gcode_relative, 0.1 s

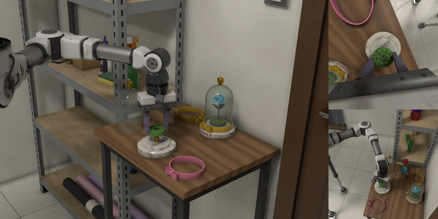R 714 -38 877, 0 1 -100, -96 26 0, 51. Base. Camera 11 -1079 1492, 53 75 -40, 82 -57 1

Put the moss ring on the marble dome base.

G91 G1 X-0.6 Y0.0 Z-6.4 A0.0 B0.0 C0.0 S47.9
